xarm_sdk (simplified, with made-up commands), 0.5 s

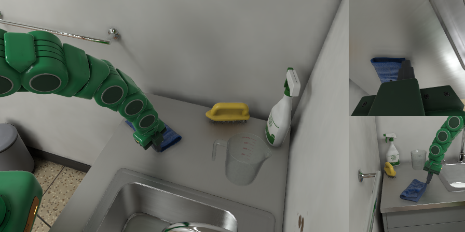R 593 213 30, 17 17 -97, -71 -66 -24, 0. Camera 637 -408 802, 2 71 -71, 100 -3 0
arm.set_servo_cartesian([592.7, 213.2, 30.3, -166.2, 0.2, -46.8])
arm.set_gripper_position(0)

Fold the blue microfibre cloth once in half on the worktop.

arm.set_servo_cartesian([599.4, 218.0, 16.3, -166.1, 0.0, -46.8])
arm.set_gripper_position(3)
